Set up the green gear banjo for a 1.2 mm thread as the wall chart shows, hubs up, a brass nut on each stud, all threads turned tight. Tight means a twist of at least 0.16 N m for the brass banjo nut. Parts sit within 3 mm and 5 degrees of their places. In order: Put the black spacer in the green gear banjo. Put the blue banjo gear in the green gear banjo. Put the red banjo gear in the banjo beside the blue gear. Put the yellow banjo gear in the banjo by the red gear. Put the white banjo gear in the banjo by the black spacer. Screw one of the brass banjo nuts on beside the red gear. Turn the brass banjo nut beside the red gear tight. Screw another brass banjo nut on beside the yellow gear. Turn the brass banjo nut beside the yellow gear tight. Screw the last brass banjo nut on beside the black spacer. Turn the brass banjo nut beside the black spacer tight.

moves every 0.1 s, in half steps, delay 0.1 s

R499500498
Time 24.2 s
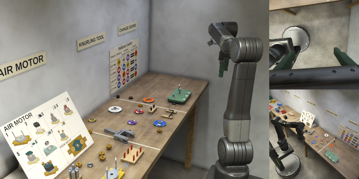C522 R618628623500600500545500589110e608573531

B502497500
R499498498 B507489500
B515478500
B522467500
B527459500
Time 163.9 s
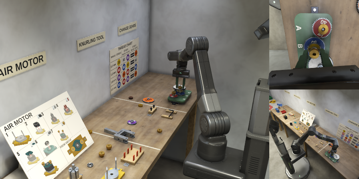C522 R580691730500600500403500524034e585596645

hold
hold
R501498497500500500467
hold
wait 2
R501498497
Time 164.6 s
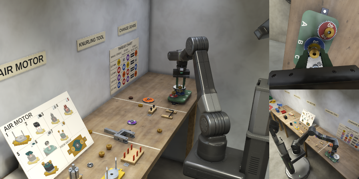C522 R580691730500600500400500506027e585596645

hold
R501498497502508499500
R501498497502546499500
R501498497500586500500
R501498497500604500500
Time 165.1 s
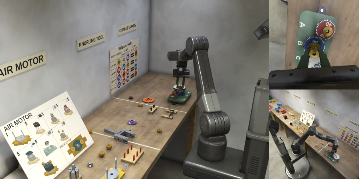C522 R580691730500600500401500514027e585596645

R501498497500606500500
R501498497500606500500
R503498496500608500500
R503498496500608500500
R503498496500608500500
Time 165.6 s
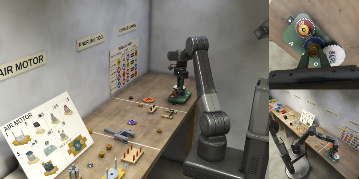C522 R580691731500600500466500594027e585596645

R503498496500608500500
R502498495500608500500
R502498495500608500500
R502498495500606500500
R502498495499606498500
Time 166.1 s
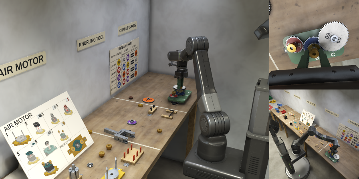C522 R580691731500600500564500577027e585596645

R502498495499608498500
R502498495500608500500
R502498495500608500500
R502498495498608501500
R502498495498606501500
